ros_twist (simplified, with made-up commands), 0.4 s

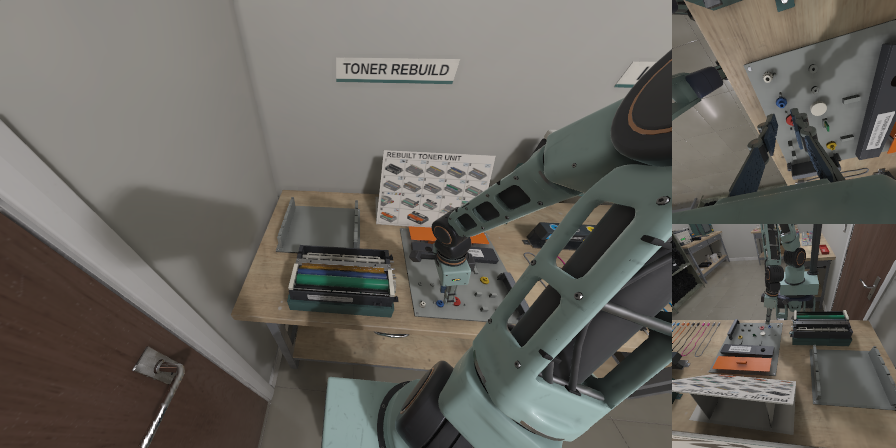R 349 -156 955, -1 -27 -96, 100 0 -1, 26. Base. Camera 1 141 1561, 71 6 -70, 8 -100 0

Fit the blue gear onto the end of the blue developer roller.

twist: {linear: {x: -0.001, y: -0.003, z: -0.014}, angular: {x: 0.00, y: 0.00, z: 0.00}}
gripper: {position: 0.020}
cmd_vel: {linear: {x: 0.000, y: 0.000}, angular: {z: 0.000}}
